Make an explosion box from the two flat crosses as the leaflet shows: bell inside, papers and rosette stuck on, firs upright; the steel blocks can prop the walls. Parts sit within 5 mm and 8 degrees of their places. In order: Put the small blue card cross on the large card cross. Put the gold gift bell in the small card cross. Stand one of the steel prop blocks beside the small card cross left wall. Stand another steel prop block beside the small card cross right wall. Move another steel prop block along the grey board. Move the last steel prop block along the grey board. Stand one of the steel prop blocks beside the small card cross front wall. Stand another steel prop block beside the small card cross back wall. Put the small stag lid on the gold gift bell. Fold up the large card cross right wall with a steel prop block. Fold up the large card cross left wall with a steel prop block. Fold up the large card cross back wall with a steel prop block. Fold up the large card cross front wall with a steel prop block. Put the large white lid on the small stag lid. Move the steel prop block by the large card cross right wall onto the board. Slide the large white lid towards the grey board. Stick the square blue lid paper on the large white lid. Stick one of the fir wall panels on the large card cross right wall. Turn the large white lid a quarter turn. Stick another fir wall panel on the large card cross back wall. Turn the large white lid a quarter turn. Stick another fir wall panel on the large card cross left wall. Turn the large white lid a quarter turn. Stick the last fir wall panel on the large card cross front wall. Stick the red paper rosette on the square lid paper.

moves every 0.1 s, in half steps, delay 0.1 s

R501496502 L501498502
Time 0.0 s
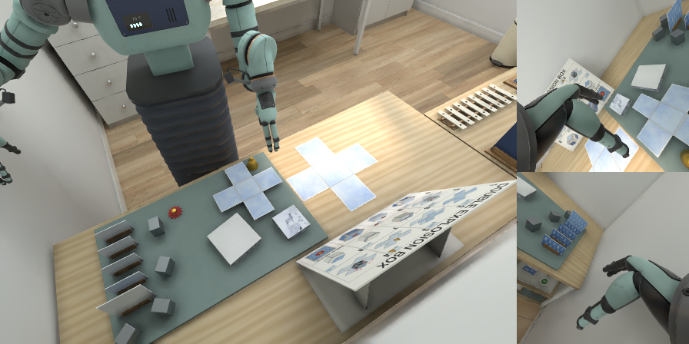C553 R332623357500600500526500403081t513490603i518589604m503590605e296602442 L495625374500600500474500597081t513510603i518411604m503410605e487633449

R501486502
R501472502
R502450500
R502426500
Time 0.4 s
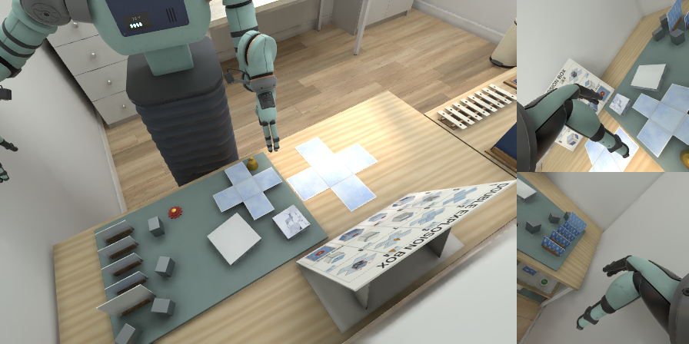C553 R332619357500600500526500403081t513490603i518589604m503590605e295600441 L495625374500600500474500597081t513510603i518411604m503410605e487633449

R501412502e473440475
R503408503e475438474
R504410501e480436473
R504416501
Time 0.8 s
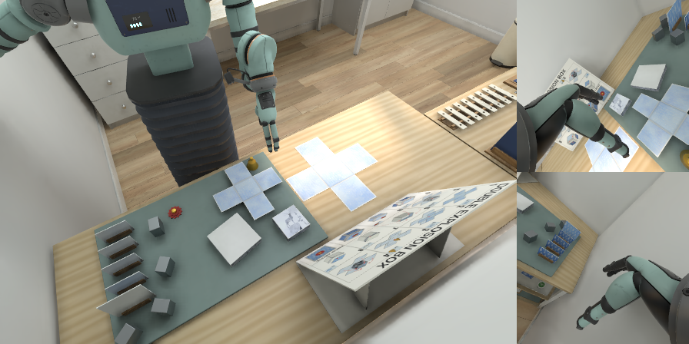C553 R332601357500600500526500403081t513490603i518589604m503590605e289587436 L495625374500600500474500597081t513510603i518411604m503410605e487633449

R501432502
R501456502
R501474502
hold
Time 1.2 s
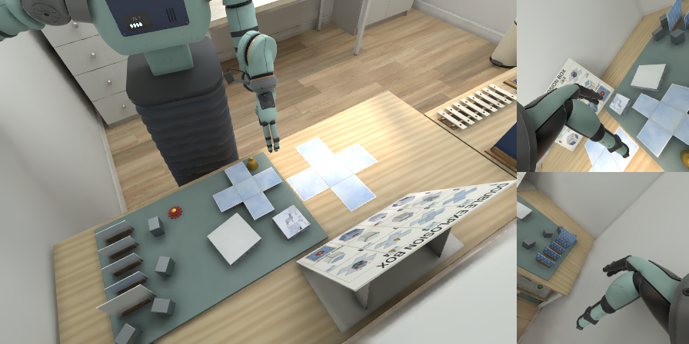C553 R332588356500600500526500403081t513490603i518589604m503590605e286576432 L495625374500600500474500597081t513510603i518411604m503410605e487633449

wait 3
R503496503
R503494505
hold
hold
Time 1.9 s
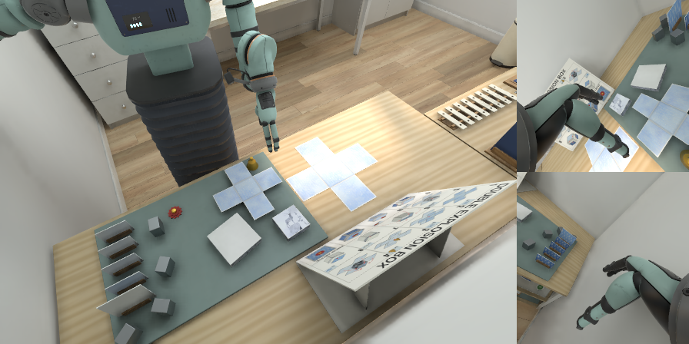C553 R332588357500600500526500403081t513490603i518589604m503590605e286575432 L495625374500600500474500597081t513510603i518411604m503410605e487633449

hold
R503500503 L502502500e512504501
R504510501e496494507 L502512500e536512506
R502524500e493496513 L503526503e552522508
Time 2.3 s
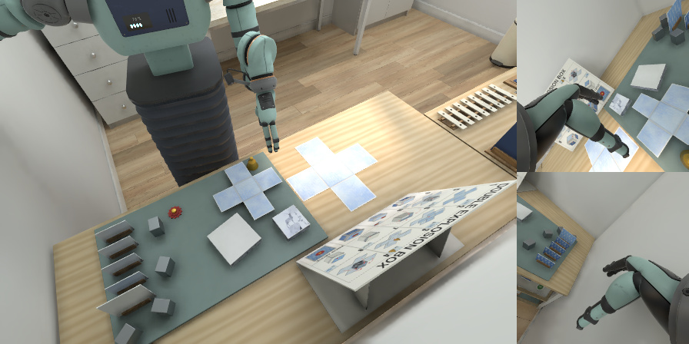C553 R332589357500600500526500403081t513490603i518589604m503590605e286576432 L495626374500600500474500597081t513510603i518411604m503410605e488633449

R502536500e495512511 L503540503e555530509
R503548503e498526510 L501550502e547536511
R501548502e498530508 L502548500e523540505
R500542500e499532504 L502544500e506542499
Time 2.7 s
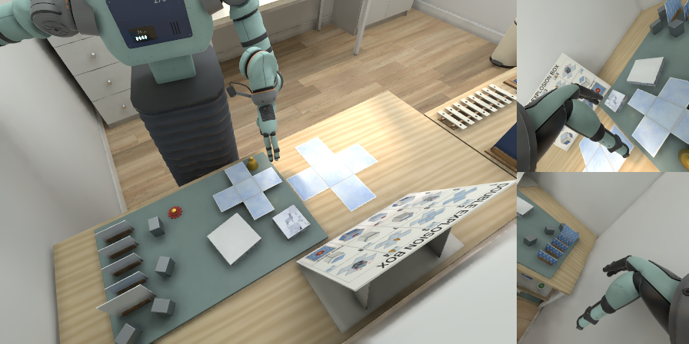C553 R332599357500600500526500403081t513490603i518589604m503590605e285578435 L495636374500600500474500597081t513510603i518411604m503410605e500639451

R500538500500500500500e500532500 L501538502e501544496
R501536502e502534500 L501536502e499546494
R501538502e502538500 L501538502e497546493
R501536502e502538500 L501538502e497546493
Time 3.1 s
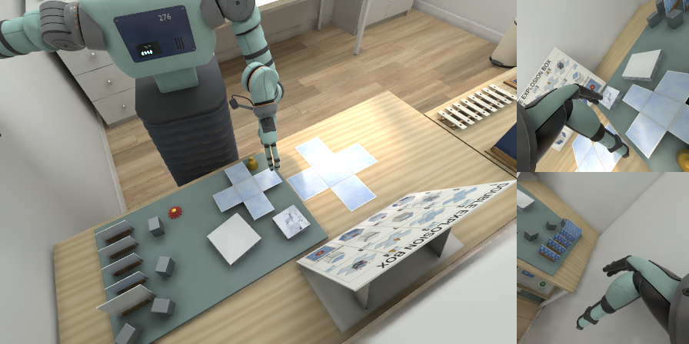C553 R332608356500600500526500403081t513490603i518589604m503590605e285585436 L496646374500600500474500597081t513510603i518411604m503410605e501649451

R501534502e502536500 L501536502e498546491
R501538502e501536502 L501540502e498546491
R501538504e503538503 L500540502e498548491
R501530504e503536503 L501530502e495548485
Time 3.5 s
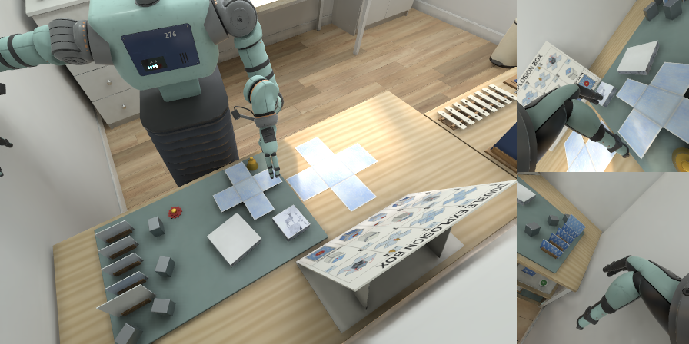C553 R332618356500600500526500403081t513490603i518589604m503590605e286594436 L495655374500600500474500597081t513510603i518411604m503410605e500660450

R501516504e501524502 L501516502e492540480
Re499508504
hold
L501496504
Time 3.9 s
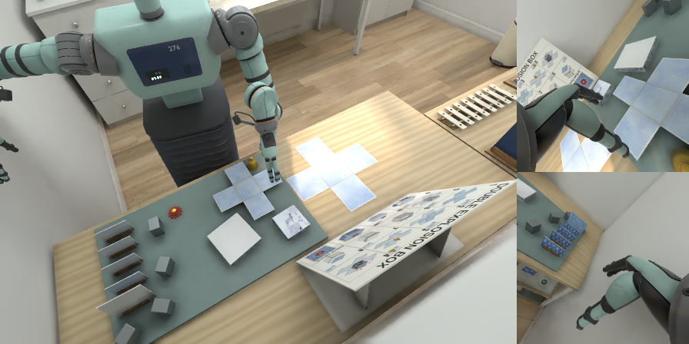C553 R332621356500600500526500403081t513490603i518589604m503590605e286599437 L495658374500600500474500597081t513510603i518411604m503410605e499668447

hold
R501498502
hold
R504498501
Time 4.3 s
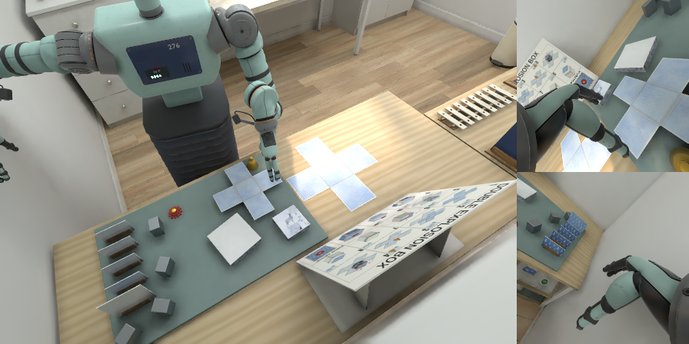C553 R332621357500600500526500403081t513490603i518589604m503590605e286599437 L495659374500600500474500597081t513510603i518411604m503410605e499667447

R504498499499498496500
R505498497498496491500e501522496
R510500492499494485500e502534490
R515500487500492482500e504540482
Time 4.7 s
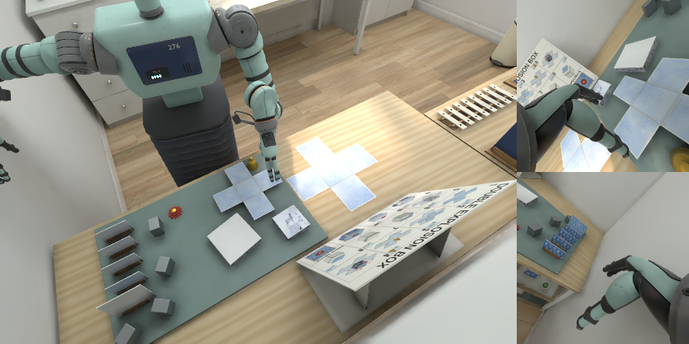C553 R333621356504600500528498404081t513490603i518589604m503590605e286601437 L495659374500600500474500597081t513510603i518411604m503410605e499667447

R521500482499490477500e508548475
R528500478498484473500e511558470
R539498472495480468500e518566459
R500498502500500500500
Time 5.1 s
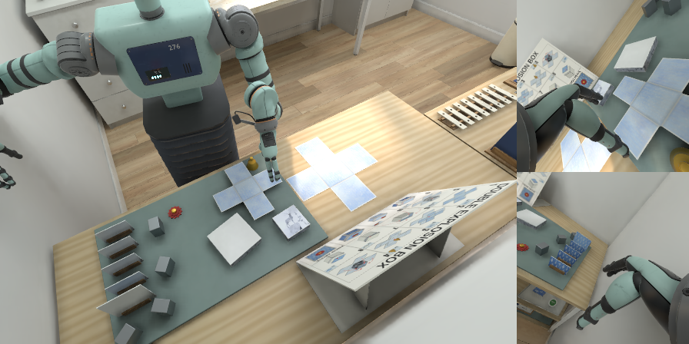C553 R338621352519598500535493406081t513490603i518589604m503590605e288611431 L496659374500600500474500597081t513510603i518411604m503410605e499667447

R500498500
hold
L500496502
hold
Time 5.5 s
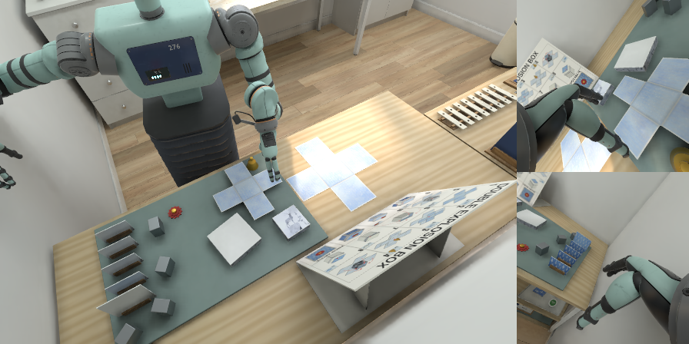C553 R338621352520598500535493407081t513490603i518589604m503590605e288610431 L496659374500600500474500597081t513510603i518411604m503410605e499667447

hold
B498504501
B492515506
B485529511
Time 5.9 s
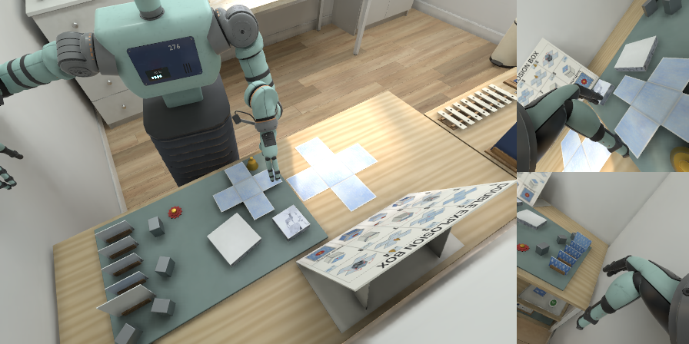C553 R338622352520598501535493407081t513490603i518589604m503590605e288610432 L496658375500600500474500597081t513510603i518411604m503410605e499667447

B479539514
R513488513 B476544516
B477543516
B481536514
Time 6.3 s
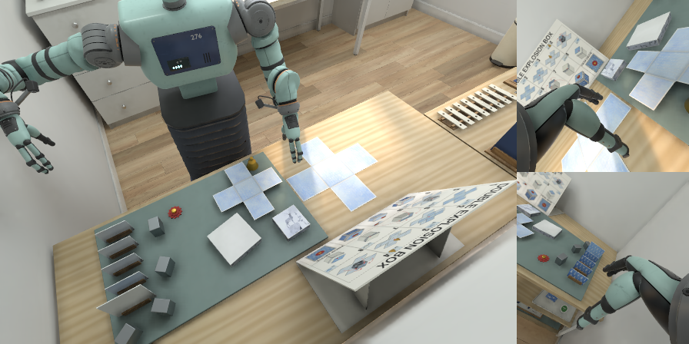C553 R359621364519598501540493408081t513490603i518589604m503590605e302610439 L516658393500600500470500595081t513510603i518411604m503410605e513667464

B487523509
hold
hold
hold
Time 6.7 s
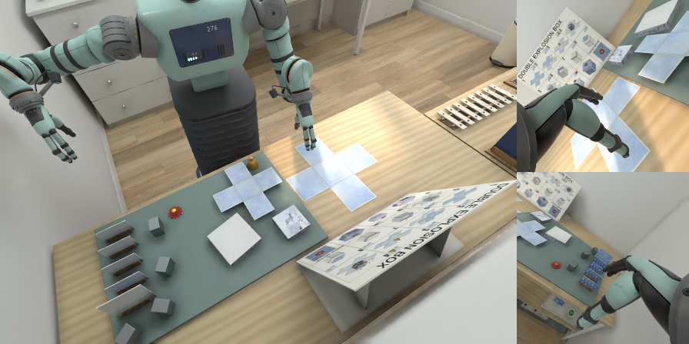C553 R368621369519598501541493409081t513490603i518589604m503590605e312611444 L523658402500600499468500595081t513510603i518411604m503410605e521667474

hold
hold
hold
hold
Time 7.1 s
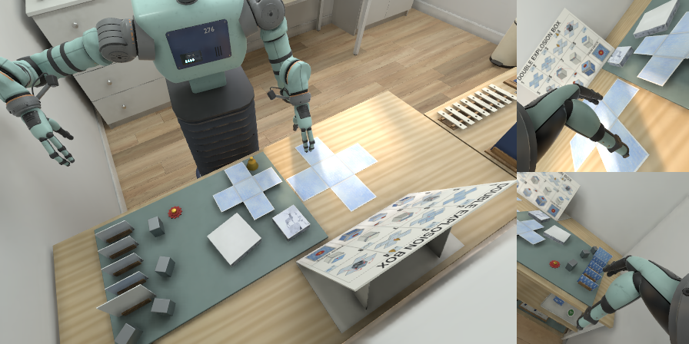C553 R367621368520598502541493409081t513490603i518589604m503590605e311610443 L523658401500600500468500595081t513510603i518411604m503410605e521667474

hold
hold
hold
hold
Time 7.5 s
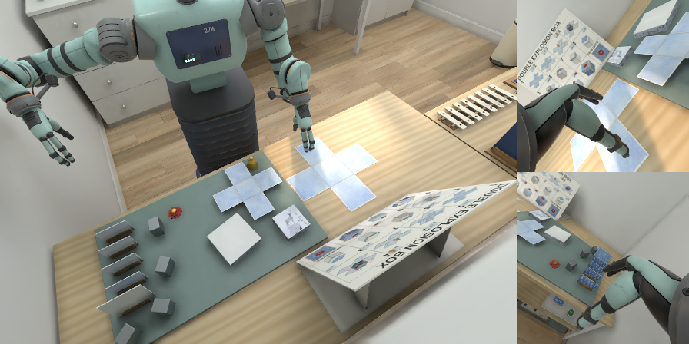C553 R367621367520598502541493409081t513490603i518589604m503590605e311610443 L523658401500600500468500595081t513510603i518411604m503410605e521667474

R503496503
R503498497499498496500
R505502489498494491500e510526484
R511504480498490489500e512538476
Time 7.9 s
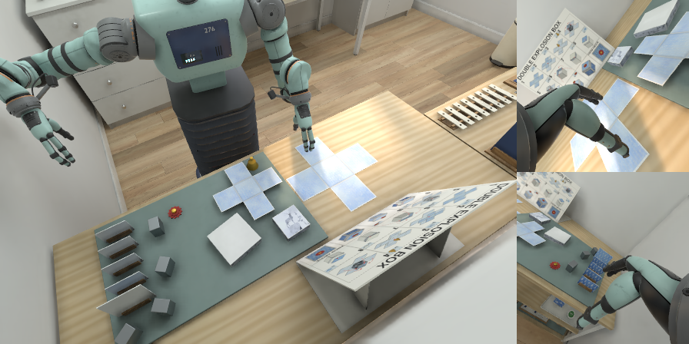C553 R367622367522598502542492410081t513490603i518589604m503590605e312611443 L523658401500600500468500595081t513510603i518411604m503410605e521667474

R518508473497486487500e518542465
R526508467497484485500e524550456
R540508462496478483500e533554444
R557510458492472480500e542556434
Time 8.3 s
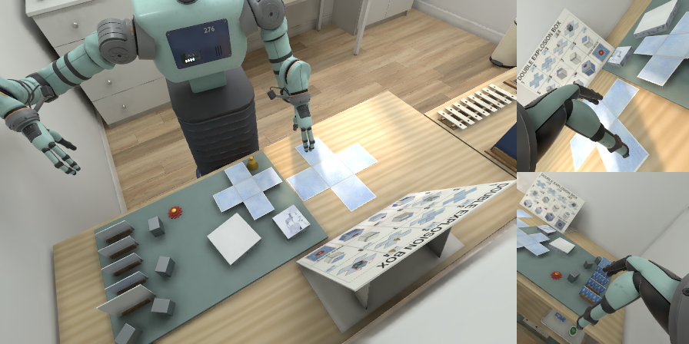C553 R372624360532595503551486415081t513490603i518589604m503590605e315620435 L523658401500600500468500595081t513510603i518411604m503410605e521667474

R574506454491466477500e555556422
R594500450490460479500e568550409
R616492453486456480500e579536399
R635488457486452482500e592524396
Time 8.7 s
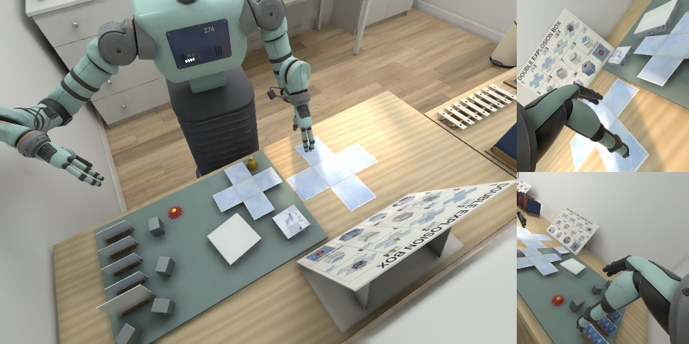C553 R390625348545589509570472434081t513490603i518589604m503590605e327631418 L523658401500600500468500595081t513510603i518411604m503410605e521667474

R650488465487450487500e607512391
R666492475489448493500e623500395
R677492490487446501500e632484401
R679482509484444507500e638462411
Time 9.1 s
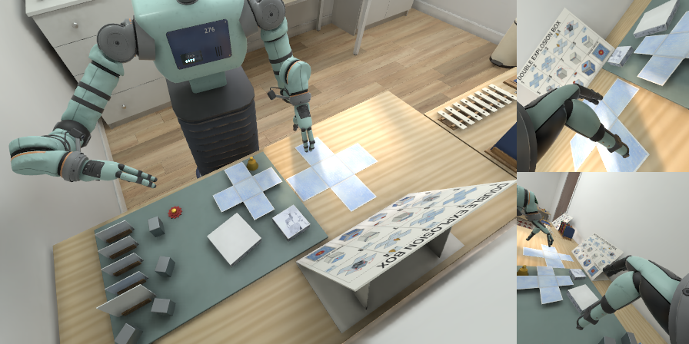C553 R424624341545587520587462469081t513490603i518589604m503590605e349634394 L523659401500600500468500595081t513510603i518411604m503410605e521667474

R673474526481446512500e636446425
R660470537476448517500e631434440
R642472543473452518500e623428457
R621474546473458520500e611428472
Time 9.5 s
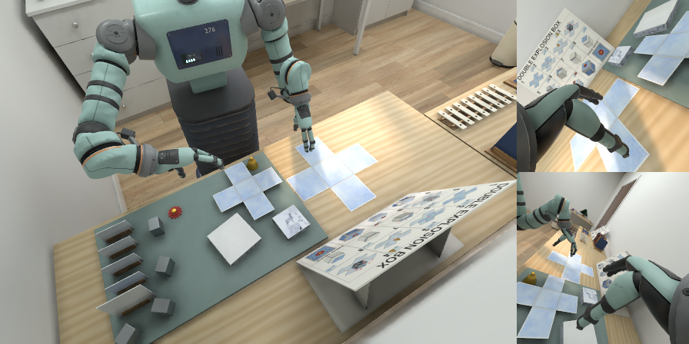C553 R460620346526594522595471513081t513490603i518589604m503590605e379622377 L523659401500600500468500595081t513510603i518411604m503410605e521667474

R599476543473464520500e598430486
R577478538473470518500e583436495
R558480532476476517500e566446501
R541484526483482512500e551458503
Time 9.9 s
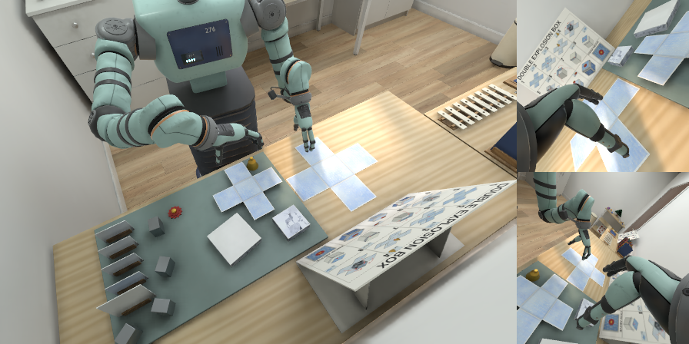C553 R480616353506600507591491541081t513490603i518589604m503590605e400607373 L523659401500600500468500595081t513510603i518411604m503410605e521667474

R525488516488490507500
R510492509493496504500
R501496504498498501500
hold
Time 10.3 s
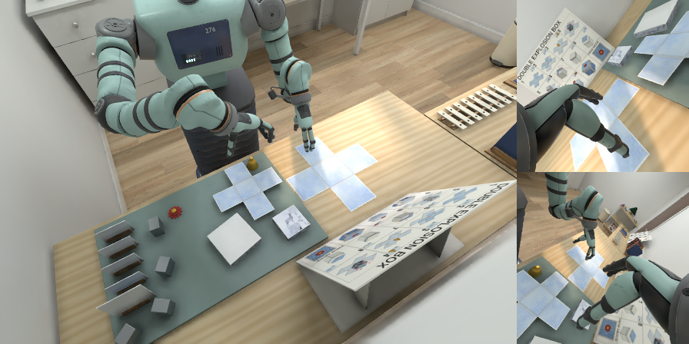C553 R485614356499600500588500548081t513490603i518589604m503590605e408600373 L523659401500600500468500595081t513510603i518411604m503410605e521667474

hold
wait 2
R496498501
R493498503
hold
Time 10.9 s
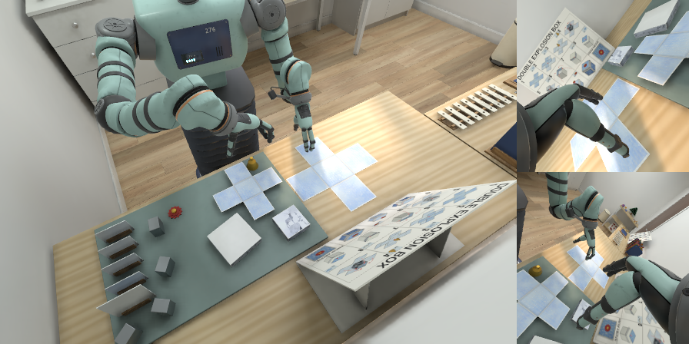C553 R485614356500600500588500548081t513490603i518589604m503590605e408600373 L523659401500600500468500595081t513510603i518411604m503410605e521667474

hold
hold
R500510502 L507496487t500496501i500504501m500504500
R500528502 L518496467500498500500m500505500
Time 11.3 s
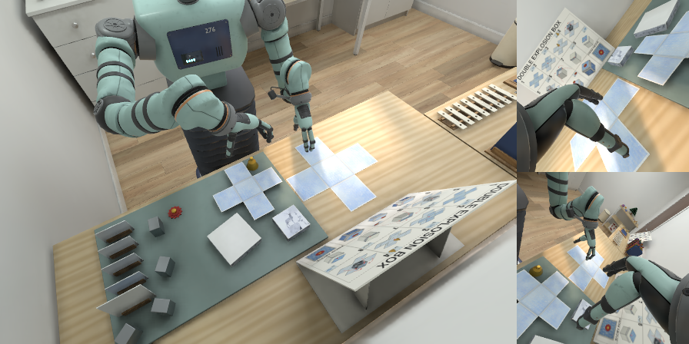C553 R484614356500600500588500548081t513490603i518589604m503590605e407600373 L523659401500600500468500595081t513510603i518411604m503411605e521667474

R500554502 L532498442t500496501i500505501m500505500
R498576500 L543496420498496500500t500494500i500505500m500505500
R498588500 L550496409t500495501i500502501m500501500
R498592501 L552496407496496499500t500484502i500509502m500505501
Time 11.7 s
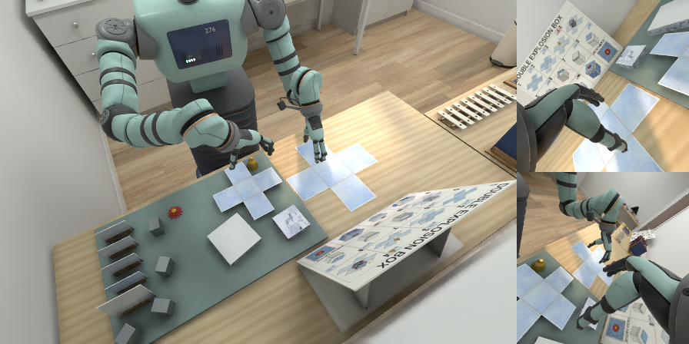C553 R485629356500600500588500548081t513490603i518589604m503590605e406608374 L531659386500600500466500594074t513504605i518418606m503417605e526663465

R499594504 L554494408t500498500i500501500m500501500
R499592504 L552496409497496497500t500488500i500508500m500505500
R497584503 L547500414497496497500t501480499i500512500m500508500
R497570503 L542506426496496499500t500505499i500496499m500500499
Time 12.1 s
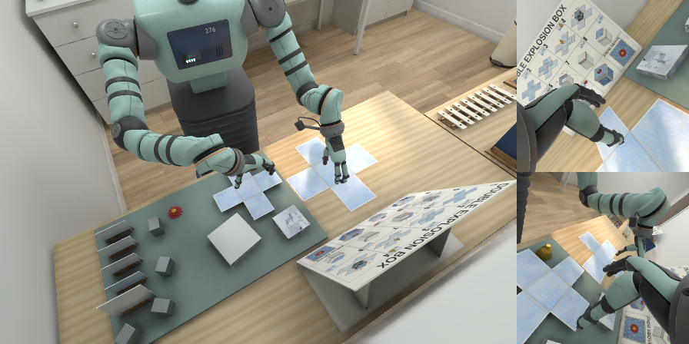C553 R485650356500600500588500548081t513490603i518589604m503590605e405621378 L543659365500600500463500593059t513494605i518424606m504420605e534654452

R497548503 L525514454t500512499i500493499m500498500
R498528501 L508518483
R498510501 L500510498m500498500
hold
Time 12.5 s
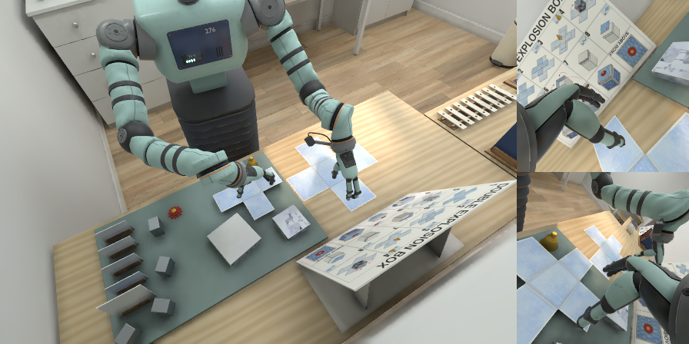C553 R485660356500600500588500548081t513490603i518589604m503590605e405627380 L547663356500600499462501592068t513500605i518420606m503420605e536649446

hold
hold
hold
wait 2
L497494503
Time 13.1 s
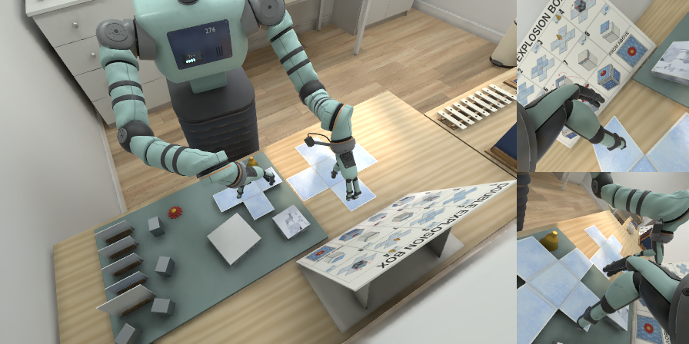C553 R485660356500600500588500548081t513490603i518589604m503590605e405627381 L547663356500600498462502592070t513502605i518419606m503419605e536649446

hold
hold
hold
L498518501
L498542501
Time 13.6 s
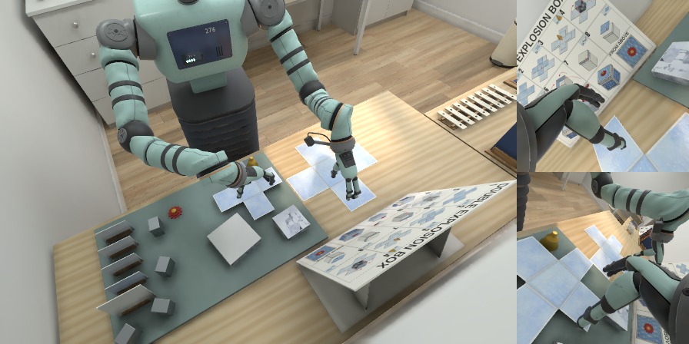C553 R485660356500600500588500548081t513490603i518589604m503590605e405627381 L547663356500600498462502592070t513502605i518419606m503419605e536649446

L498556501
L498560501
L498550501
L498532501
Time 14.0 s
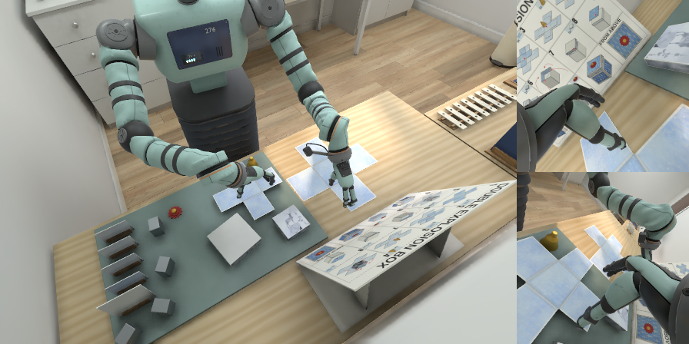C553 R485660356500600500588500548081t513490603i518589604m503590605e405627381 L547675356500600499462501592070t513502605i518419606m503419605e535652450

L497522503
L497518503
L498508501
hold
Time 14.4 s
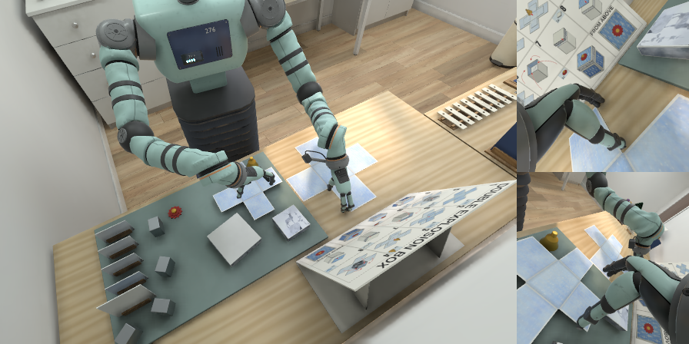C553 R485660356500600500588500548081t513490603i518589604m503590605e405627381 L547681356500600499462502592070t513502605i518419606m503419605e534653451

L498500501500500498500
hold
hold
R498514501 L513498507500498500500
